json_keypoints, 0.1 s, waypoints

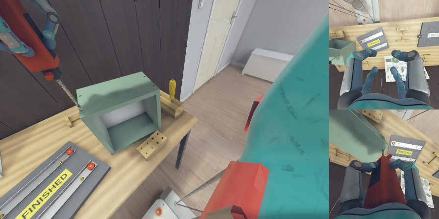R 442 -49 403, 4 4 -100, 30 95 5, 34, tips 0 -25 120, 24 0 120, 0 23 122, -24 0 121. L 339 292 522, -1 0 -100, -66 75 0, 48, tips 0 31 123, 31 0 123, 0 -30 123, -30 0 123. Base. Head -46 46. Camera 130 -58 462, 49 -50 -72, -72 -70 0
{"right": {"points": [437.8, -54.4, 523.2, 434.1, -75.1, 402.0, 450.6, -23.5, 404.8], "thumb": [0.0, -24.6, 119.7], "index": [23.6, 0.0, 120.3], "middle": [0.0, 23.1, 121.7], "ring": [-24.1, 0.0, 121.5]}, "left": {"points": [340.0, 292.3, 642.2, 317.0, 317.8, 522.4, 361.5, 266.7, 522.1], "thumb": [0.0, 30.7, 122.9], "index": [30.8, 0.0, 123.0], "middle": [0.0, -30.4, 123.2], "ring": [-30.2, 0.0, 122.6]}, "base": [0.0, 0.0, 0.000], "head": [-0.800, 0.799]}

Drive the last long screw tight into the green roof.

{"right": {"points": [438.8, -55.1, 502.2, 436.4, -69.5, 381.4, 448.7, -32.1, 383.2], "thumb": [0.0, 16.0, 88.8], "index": [-24.4, 0.0, 72.2], "middle": [0.0, -25.9, 68.7], "ring": [25.9, 0.0, 68.1]}, "left": {"points": [341.5, 292.1, 641.7, 318.2, 317.6, 521.9, 362.8, 266.5, 521.6], "thumb": [0.0, 31.3, 122.9], "index": [30.9, 0.0, 123.0], "middle": [0.0, -31.1, 123.1], "ring": [-31.3, 0.0, 122.7]}, "head": [-0.799, 0.799]}
